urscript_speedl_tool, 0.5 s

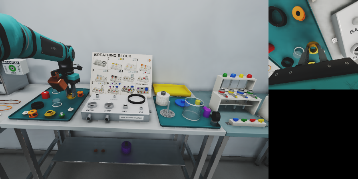R -347 360 699, 0 100 0, 97 0 -24, 29. Camera 436, 2 41 91, 100 -4 0

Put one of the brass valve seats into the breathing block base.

speedl(in_tool([-0.059, 0.218, -0.032, 0.01, 0.00, 0.17]), a=5)
rq_move(255)
